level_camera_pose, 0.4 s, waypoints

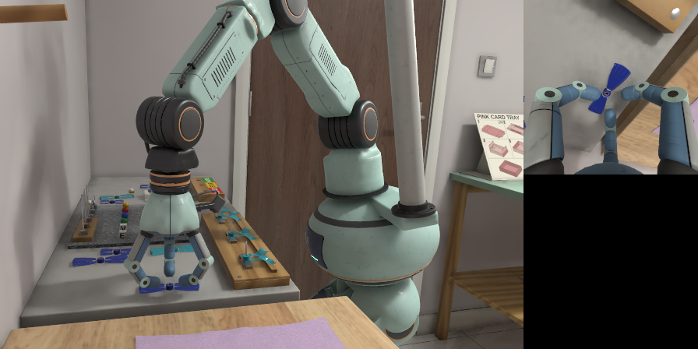R -132 300 623, 0 100 0, 21 0 -98, 34, tips 0 -25 133, 21 12 133, -22 12 133. Base. Camera 314, 1 19 98, 100 -4 0
R467575406500600500521500402034t500500500i500500500m500500500 B500500500

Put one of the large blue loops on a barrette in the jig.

R467579406500600500522500402033
